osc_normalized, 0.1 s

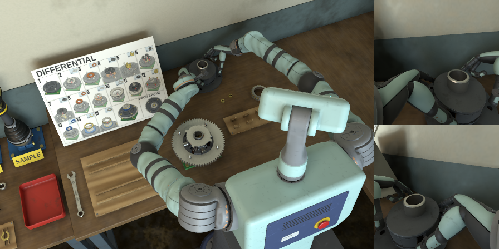R 712 -75 37, -21 61 -77, 94 33 0, 61, tips 12 -11 103, 13 89 104, 5 36 62. L 682 11 36, 21 -61 -76, -94 -33 1, 61, tips 13 11 103, 13 -89 103, 6 -36 62. Base. Camera -173 365 1180, 49 -18 -85, -37 -93 -1

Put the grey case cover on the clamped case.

[-0.001, 0.002, -0.003, 0.000, 0.000, 0.000, -0.52, 0.000, 0.000, 0.000, 0.000, 0.000, 0.000, 0.000, 0.000, 0.000, 0.002, 0.002, -0.003, 0.000, 0.000, 0.000, -0.51, 0.000, 0.000, 0.000, 0.000, 0.000, 0.000, 0.000, 0.000, 0.000, 0.000, 0.000, 0.000]
